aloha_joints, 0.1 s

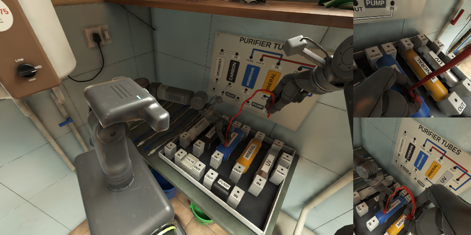R joints 130 34 -72 75 -66 92 -157, 457 -108 1299, -15 20 -97, 80 59 0, 5, tips 15 35 124, 24 53 126, 5 56 126, -10 43 56, -22 41 51. L joints 105 44 -94 104 101 -47 73, 490 26 1014, -32 -68 -66, -94 14 30, 5, tips 15 -36 124, 24 -57 127, 6 -55 124, -10 -43 56, -22 -42 51. Torso joints 238. Base. Camera 28 -249 1569, 43 63 -65, 82 -57 0
[1.832, 0.766, -1.633, 1.820, 1.757, -0.818, 1.269, 0.05, 0.015, -0.036, 0.124, 0.024, -0.057, 0.127, 0.006, -0.055, 0.124, -0.010, -0.043, 0.056, -0.022, -0.042, 0.051, 2.265, 0.595, -1.258, 1.303, -1.145, 1.606, -2.738, 0.05, 0.015, 0.035, 0.124, 0.024, 0.053, 0.126, 0.005, 0.056, 0.126, -0.010, 0.043, 0.056, -0.022, 0.041, 0.051, 0.238, 0.000, 0.000, 0.000]

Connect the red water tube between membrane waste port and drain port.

[1.854, 0.761, -1.623, 1.815, 1.764, -0.841, 1.273, 0.00, 0.019, -0.055, 0.118, 0.021, -0.042, 0.121, 0.006, -0.049, 0.121, -0.010, -0.043, 0.056, -0.021, -0.041, 0.051, 2.255, 0.600, -1.262, 1.308, -1.153, 1.597, -2.737, 0.00, 0.017, 0.053, 0.118, 0.021, 0.043, 0.122, 0.006, 0.047, 0.120, -0.010, 0.044, 0.055, -0.022, 0.041, 0.051, 0.238, 0.000, 0.000, 0.000]
